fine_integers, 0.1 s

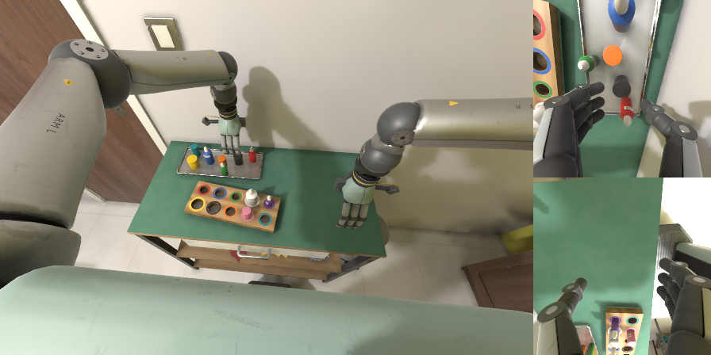R 415 -205 941, -1 0 -100, -100 0 1, 105, tips 0 -62 145, 23 60 147, 0 60 147, -23 60 147. L 656 177 914, 1 -1 -100, 100 -1 1, 51, tips 0 35 145, 23 -34 146, 0 -33 146, -23 -34 146. Base. Head 5 56. Camera 127 6 1494, 55 5 -83, 9 -100 0
41463,-20533,94130,22152,-22121,-151,10489,0,-6218,14535,2303,6025,14682,0,6041,14699,-2303,6046,14689,65587,17745,91437,22298,21978,-54,5115,0,3544,14470,2303,-3364,14619,0,-3341,14623,-2303,-3365,14636,0,0,0,884,9768

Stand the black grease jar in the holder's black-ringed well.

41498,-20571,94104,22147,-22119,-163,10558,0,-6192,14520,2303,6005,14668,0,6013,14685,-2303,6019,14675,65628,17689,90651,22287,21987,-40,5149,0,3589,14475,2303,-3396,14622,0,-3377,14628,-2303,-3324,14642,8,1,-2,879,9767
